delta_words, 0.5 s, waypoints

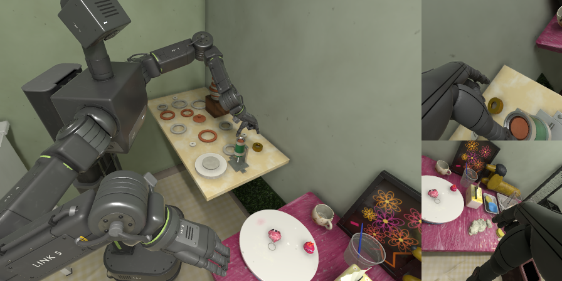R -18 427 170, 0 100 0, 100 0 -5, 81, tips 13 -10 103, 18 89 104, 3 90 105, -11 90 102, -24 88 86. L 179 597 751, 0 100 0, -98 0 -21, 60, tips 12 10 103, 13 -89 104, 5 -36 65, -8 -33 59, -18 -32 51. Base. Camera 1574, 1 65 76, 100 -2 0

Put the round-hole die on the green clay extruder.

R right 0 tipaway 0 L left 45 down 17 away 69 tipaway 0 close 29t501481490i500519491m500499498r500499497l500500499 B500500500
